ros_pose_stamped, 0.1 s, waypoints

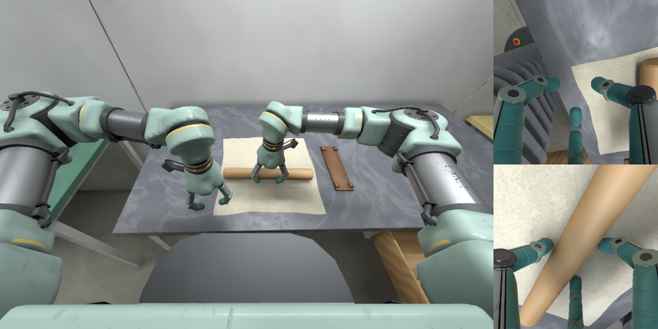R 476 -76 887, 0 0 -100, -100 1 0, 64, tips 0 -40 147, 35 20 146, -34 20 147. L 345 100 960, 0 0 -100, 97 25 0, 46, tips 0 31 147, 27 -15 146, -27 -16 146. Base. Head 0 50. Camera 104 0 1398, 64 0 -77, 0 -100 0
right_pose: {position: {x: 0.4761, y: -0.0756, z: 0.8868}, orientation: {x: -0.702, y: 0.712, z: 0.002, w: 0.001}}
right_gripper: {position: 0.0638}
right_thumb: {thumb_x: 0.0000, thumb_y: -0.0403, thumb_z: 0.1467}
right_index: {index_x: 0.0346, index_y: 0.0199, index_z: 0.1465}
right_middle: {middle_x: -0.0342, middle_y: 0.0196, middle_z: 0.1467}
left_pose: {position: {x: 0.3446, y: 0.1004, z: 0.9595}, orientation: {x: 0.614, y: 0.789, z: 0.000, w: 0.003}}
left_gripper: {position: 0.0458}
left_thumb: {thumb_x: 0.0000, thumb_y: 0.0308, thumb_z: 0.1468}
left_index: {index_x: 0.0265, index_y: -0.0155, index_z: 0.1462}
left_middle: {middle_x: -0.0269, middle_y: -0.0156, middle_z: 0.1462}
base: {forward: 0.0000, left: 0.0000, turn_left: 0.000}
head: {pan: -0.001, tilt: 0.874}

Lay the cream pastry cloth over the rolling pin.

right_pose: {position: {x: 0.4663, y: -0.0892, z: 0.9255}, orientation: {x: -0.705, y: 0.709, z: 0.003, w: 0.000}}
right_gripper: {position: 0.0636}
right_thumb: {thumb_x: 0.0000, thumb_y: -0.0405, thumb_z: 0.1465}
right_index: {index_x: 0.0349, index_y: 0.0200, index_z: 0.1464}
right_middle: {middle_x: -0.0346, middle_y: 0.0197, middle_z: 0.1468}
left_pose: {position: {x: 0.3468, y: 0.0978, z: 0.9493}, orientation: {x: 0.614, y: 0.789, z: 0.001, w: -0.003}}
left_gripper: {position: 0.0463}
left_thumb: {thumb_x: 0.0000, thumb_y: 0.0312, thumb_z: 0.1471}
left_index: {index_x: 0.0268, index_y: -0.0158, index_z: 0.1463}
left_middle: {middle_x: -0.0273, middle_y: -0.0155, middle_z: 0.1461}
base: {forward: -0.0002, left: 0.0004, turn_left: 0.001}
head: {pan: 0.003, tilt: 0.875}
